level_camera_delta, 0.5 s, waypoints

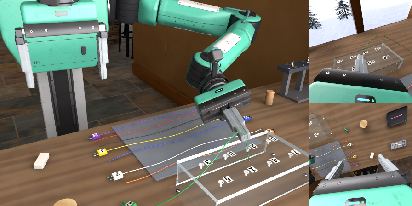R -149 177 492, 0 100 0, -93 0 -36, 110. L 174 305 513, 27 31 -91, -92 35 -16, 0. Camera 402, 0 42 91, 100 0 0

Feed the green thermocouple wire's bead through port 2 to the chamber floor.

R500500500500500500500 L503507501502500493501
